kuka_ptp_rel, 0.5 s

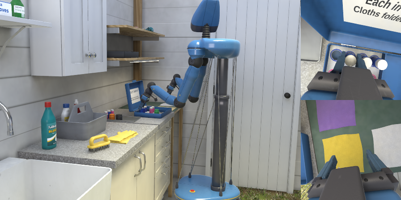R joints 43 10 119 18 -109 -33, 449 -465 112, 44 0 -90, 0 -100 0, 94. L joints -24 17 101 -9 -93 19, 576 31 68, 43 -2 -90, -6 -100 0, 34. Torso joints 696. Base. Camera -253 2765 538, 26 -96 -14, -96 -26 1

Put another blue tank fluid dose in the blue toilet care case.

R: PTP_REL {A1 -0.03, A2 0.04, A3 -0.11, A4 -0.03, A5 0.04, A6 0.01}
L: PTP_REL {A1 0.02, A2 -0.61, A3 -1.35, A4 0.03, A5 1.91, A6 0.28}
L: GRIP(28.6)
